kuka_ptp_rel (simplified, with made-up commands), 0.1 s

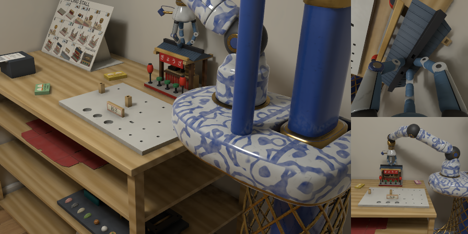R joints -7 60 -65 79 54 72 31, 547 -270 187, 1 -5 -100, -3 -100 5, 22, tips 0 -20 145, 16 10 146, -16 10 145. Torso joints 590. Base. Camera -598 903 647, 64 -64 -43, -70 -72 1

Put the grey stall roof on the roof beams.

PTP_REL {A1 -0.58, A2 -0.76, A3 -0.45, A4 0.09, A5 -0.57, A6 0.59, A7 0.42}
GRIP(25.3)
